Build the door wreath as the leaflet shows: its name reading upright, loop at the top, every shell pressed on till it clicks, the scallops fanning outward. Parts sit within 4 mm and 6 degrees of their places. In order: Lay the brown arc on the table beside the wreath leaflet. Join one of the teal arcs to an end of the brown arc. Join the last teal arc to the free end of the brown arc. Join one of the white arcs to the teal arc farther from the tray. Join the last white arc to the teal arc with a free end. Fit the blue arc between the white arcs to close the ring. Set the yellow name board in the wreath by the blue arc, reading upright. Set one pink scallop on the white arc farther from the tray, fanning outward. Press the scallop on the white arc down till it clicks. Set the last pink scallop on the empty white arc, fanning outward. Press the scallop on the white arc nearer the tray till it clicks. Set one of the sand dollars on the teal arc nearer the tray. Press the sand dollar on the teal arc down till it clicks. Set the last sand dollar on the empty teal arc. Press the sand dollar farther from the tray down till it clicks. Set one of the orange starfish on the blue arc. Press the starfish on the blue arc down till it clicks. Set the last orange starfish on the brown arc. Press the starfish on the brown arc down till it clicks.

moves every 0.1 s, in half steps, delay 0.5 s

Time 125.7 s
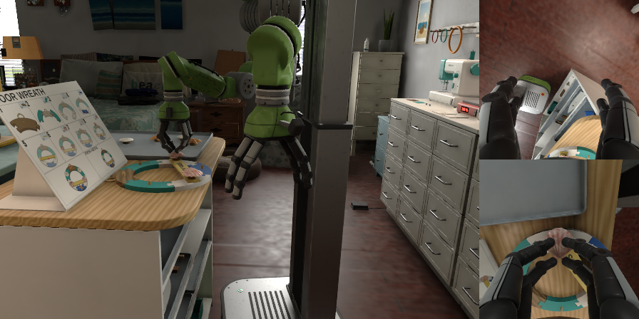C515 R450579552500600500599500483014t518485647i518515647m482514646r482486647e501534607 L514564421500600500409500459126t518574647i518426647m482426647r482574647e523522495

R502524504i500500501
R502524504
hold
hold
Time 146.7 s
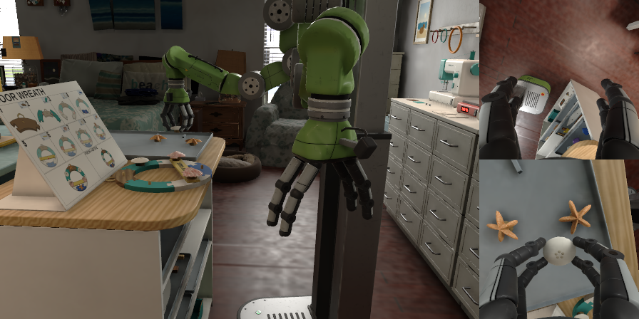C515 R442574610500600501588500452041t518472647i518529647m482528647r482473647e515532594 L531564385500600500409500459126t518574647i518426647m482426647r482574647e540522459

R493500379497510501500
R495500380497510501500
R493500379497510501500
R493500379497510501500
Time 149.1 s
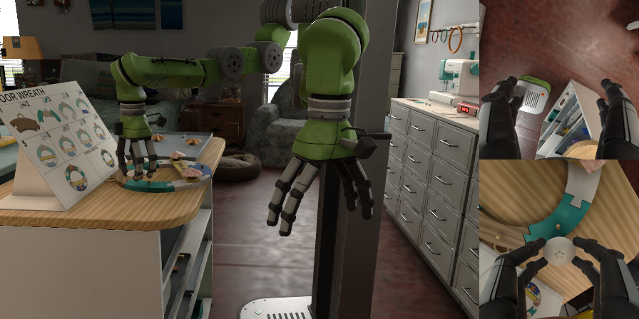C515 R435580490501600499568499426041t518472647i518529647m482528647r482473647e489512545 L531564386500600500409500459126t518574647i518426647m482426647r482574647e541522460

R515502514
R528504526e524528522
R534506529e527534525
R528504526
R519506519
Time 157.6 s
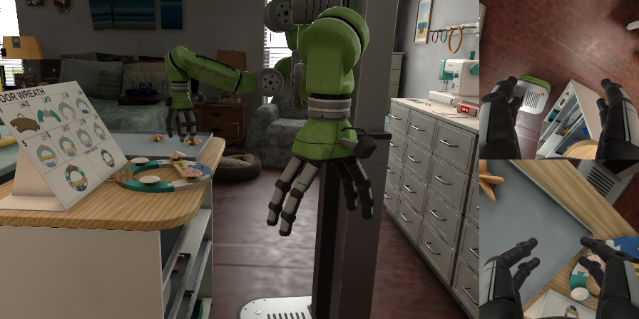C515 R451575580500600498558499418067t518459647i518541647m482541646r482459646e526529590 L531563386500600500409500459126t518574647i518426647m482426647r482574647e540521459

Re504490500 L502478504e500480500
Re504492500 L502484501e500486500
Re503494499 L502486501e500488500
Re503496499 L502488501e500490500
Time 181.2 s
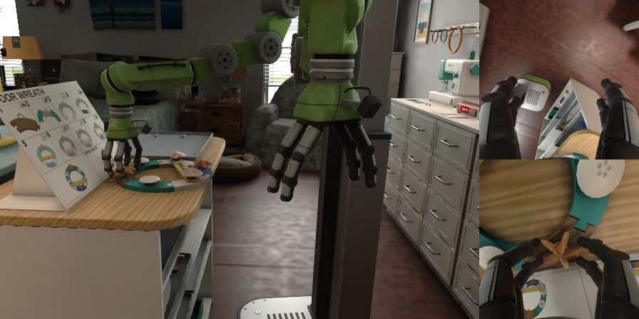C515 R419586515499600499473499404057t519464646i518537646m482537647r482464647e484510557 L531551385500600500409500459126t518574647i518426647m482426647r482574647e541508460

R502476501t500503500i500497500m500497500r500503500
R503474499t500509500i500492500m500491500r500508500
R501478498t500512500i500488500m500488500r500512500
R501484498t500512500i500488500m500488500r500512500
R502488501t500512500i500488500m500488500r500512500
Rt500503499i500495499m500495499r500505499
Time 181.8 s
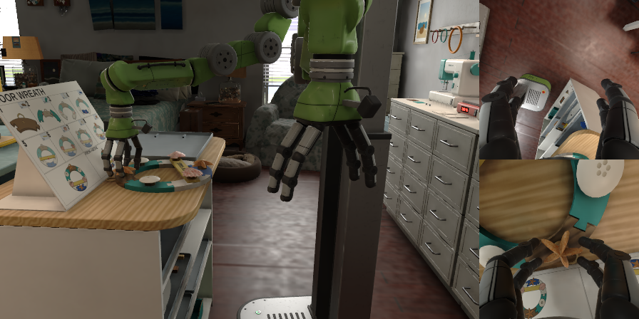C515 R419584515499600499473499404060t519462646i518538646m482538647r482463646e484509557 L531551385500600500409500459126t518574647i518426647m482426647r482574647e541508460

R503500502t500513496i500481494m500480494r500519494
R502504501t500502500i500497500m500496500r500503500
R502506501t500506499i500491498m500491498r500509498
Rt500513495i500481492m500481492r500519492
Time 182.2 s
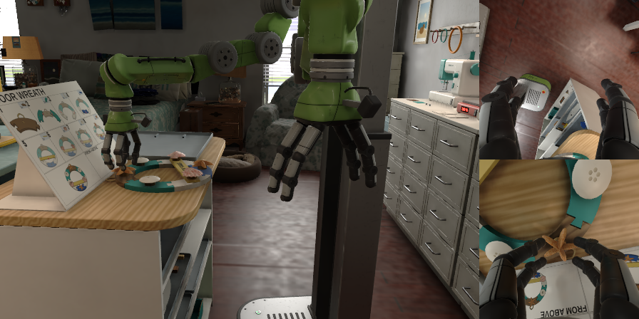C515 R419580514498600499473499404036t519475646i518527647m482526647r482474647e484508557 L531551385500600500409500459126t518574647i518426647m482426647r482574647e541508460

Rt500498502i500503502m500504502r500496502
Rm500508503
Rt500490504
Rt500496501
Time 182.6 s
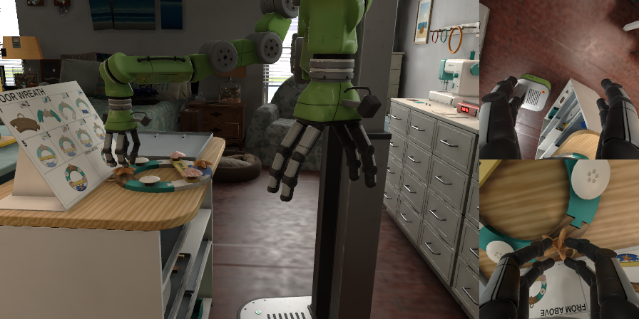C515 R419581514499600499473499404015t519484645i518515644m482514645r482486644e484508557 L531551385500600500409500459126t518574647i518426647m482426647r482574647e541508460

R502502504
R502508504
R501514503
R502516501
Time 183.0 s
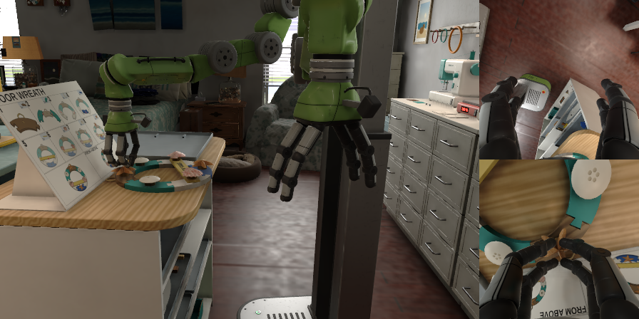C515 R419581514499600499473499404015t519484646i518515646m482515646r482485646e484508557 L531551385500600500409500459126t518574647i518426647m482426647r482574647e541508460

R503520502
R503524502
R504524505
R502524504m500502501r500501500
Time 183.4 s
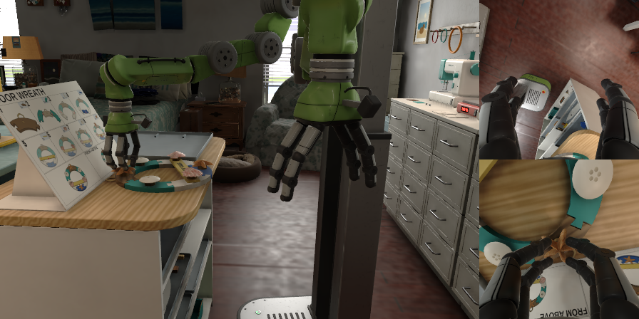C515 R419582514499600499473499404021t519481647i518518647m482518646r482482647e484509557 L531551385500600500409500459126t518574647i518426647m482426647r482574647e541508460

Rt499502500i500501500
hold
R504516505t499501500i500503500m500503501r500500499
R502478504m500504501r500499500
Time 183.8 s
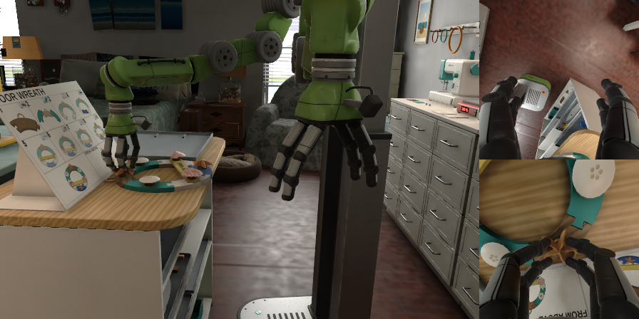C515 R419583514498600499473499404021t519480647i518518646m482517646r482481647e483508556 L532551386500600500409500459126t518574647i518426647m482426647r482574647e540508459

R502438501r500499500
R492418498t500499500m500501500
R488424497t501496500i500502500m500502500r500497500
R478416494t501491500i500508500m500507500r500491500
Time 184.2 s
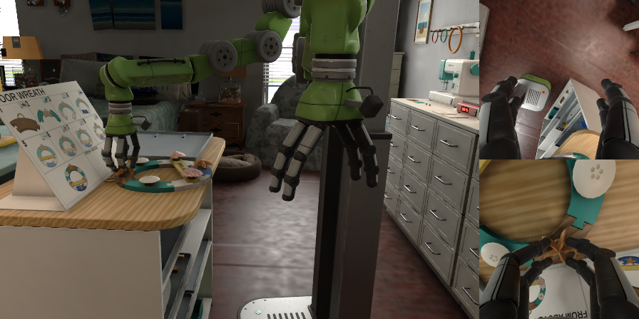C515 R419583514498600499473499404022t519481646i518518646m482518646r482481646e483508556 L532551385500600500409500459126t518574647i518426647m482426647r482574647e540508459

R470404491t500486500i500513500m500513500r500486500e466444482
R472416492t500484500i500516500m500516500r500484500e472454485
R480442495t500489500e477466488
R491468499
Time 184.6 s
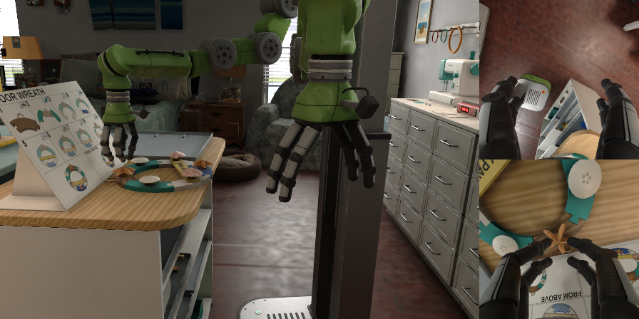C515 R417571513498600499473499404024t518481646i518520646m482521647r482481646e483503556 L531551385500600500409500459126t518574647i518426647m482426647r482574647e540508460

hold
Rm500501500
hold
hold
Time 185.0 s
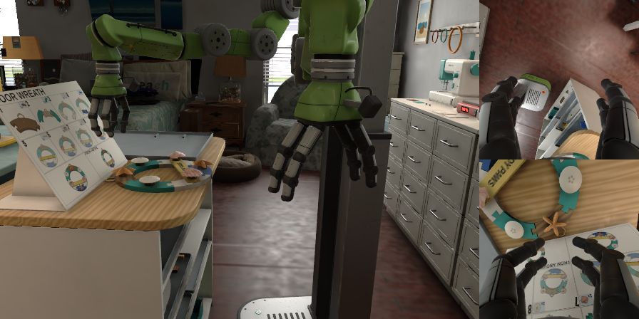C515 R412554511498600499473499404052t518465647i518534646m482534647r482467646e477493554 L531551385500600500409500459126t518574647i518426647m482426647r482574647e541509459

hold
hold
hold
hold
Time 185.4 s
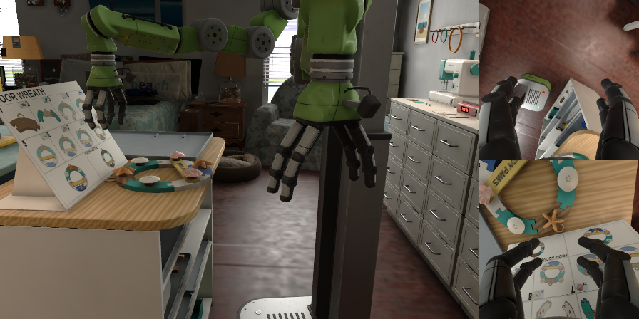C515 R411551511499600499473499404060t519462647i518538646m482538647r482462646e477493554 L531551385500600500409500459126t518574647i518426647m482426647r482574647e541509460

hold
hold
hold
hold
